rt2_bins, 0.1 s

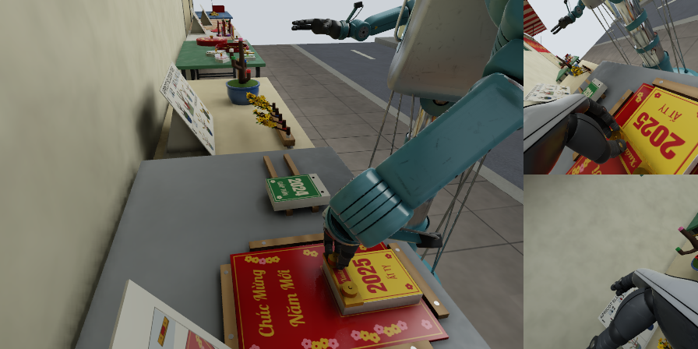R 464 -94 340, 7 100 3, 100 -7 1, 96, tips 15 -12 123, 21 106 124, 4 106 125. L 66 570 55, 1 0 -100, -56 83 0, 15, tips 20 -32 124, 23 -63 125, 6 -62 124. Base. Camera -23 948 459, 46 -71 -54, -84 -55 0

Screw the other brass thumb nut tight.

0 128 128 128 128 128 128 0 128 128 128 128 128 128 128 128 128 128 128 128 129 127 110 255 128 128 128 128 128 128 128 128 128 128 128 128
